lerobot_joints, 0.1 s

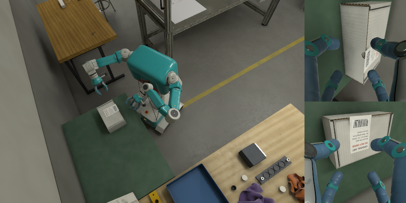R joints 93 50 -30 93 100 -100 45, 499 -120 213, 18 50 -85, 88 31 37, 60, tips 0 -37 123, 37 0 123, 0 36 123, -36 0 123. L joints 86 53 -49 143 -131 95 125, 442 98 108, 77 -30 -56, 63 52 58, 60, tips 0 37 123, 36 0 123, 0 -37 123, -36 0 123. Torso joints 246. Base. Camera 845 780 1396, -36 -38 -86, -61 79 -9
{"right_j1.pos": 92.9, "right_j2.pos": 49.5, "right_j3.pos": -30.4, "right_j4.pos": 93.0, "right_j5.pos": 99.6, "right_j6.pos": -99.6, "right_j7.pos": 44.5, "right_grip.pos": 47, "right_thumb_x.pos": 0.0, "right_thumb_y.pos": -36.8, "right_thumb_z.pos": 123.2, "right_index_x.pos": 36.6, "right_index_y.pos": 0.0, "right_index_z.pos": 123.2, "right_middle_x.pos": 0.0, "right_middle_y.pos": 36.2, "right_middle_z.pos": 122.9, "right_ring_x.pos": -36.3, "right_ring_y.pos": 0.0, "right_ring_z.pos": 123.0, "left_j1.pos": 85.6, "left_j2.pos": 53.4, "left_j3.pos": -49.5, "left_j4.pos": 143.2, "left_j5.pos": -130.5, "left_j6.pos": 94.6, "left_j7.pos": 124.9, "left_grip.pos": 48, "left_thumb_x.pos": 0.0, "left_thumb_y.pos": 36.6, "left_thumb_z.pos": 123.1, "left_index_x.pos": 36.5, "left_index_y.pos": 0.0, "left_index_z.pos": 123.0, "left_middle_x.pos": 0.0, "left_middle_y.pos": -37.1, "left_middle_z.pos": 122.7, "left_ring_x.pos": -36.3, "left_ring_y.pos": 0.0, "left_ring_z.pos": 123.1, "t1.pos": 245.9, "forward.pos": 0.0, "left.pos": 0.0, "turn_left.pos": 0.0}

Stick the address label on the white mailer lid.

{"done": true}
